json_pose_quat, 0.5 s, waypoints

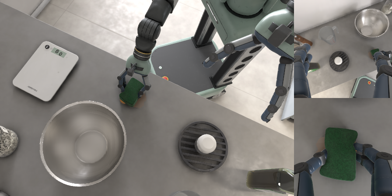R 524 317 23, 39 42 -82, 73 -68 0, 46, tips 0 -36 146, 12 28 147, -12 26 146. L 365 529 432, 53 31 -79, 37 -92 -12, 126, tips 0 75 145, 12 -74 147, -12 -74 147. Camera 602 630 828, -15 -31 -94, -95 32 4
{"right": {"position": [0.524, 0.317, 0.023], "rotation": [0.120, -0.875, -0.380, -0.275], "gripper": 0.046, "thumb": [0.000, -0.036, 0.146], "index": [0.012, 0.028, 0.147], "middle": [-0.012, 0.026, 0.146]}, "left": {"position": [0.365, 0.529, 0.432], "rotation": [0.115, -0.931, -0.161, -0.307], "gripper": 0.126, "thumb": [0.000, 0.075, 0.145], "index": [0.012, -0.074, 0.147], "middle": [-0.012, -0.074, 0.147]}}

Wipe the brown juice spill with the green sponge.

{"right": {"position": [0.550, 0.330, 0.021], "rotation": [0.119, -0.875, -0.379, -0.276], "gripper": 0.033, "thumb": [0.000, -0.031, 0.145], "index": [0.012, 0.026, 0.146], "middle": [-0.012, 0.024, 0.146]}, "left": {"position": [0.366, 0.529, 0.432]}}
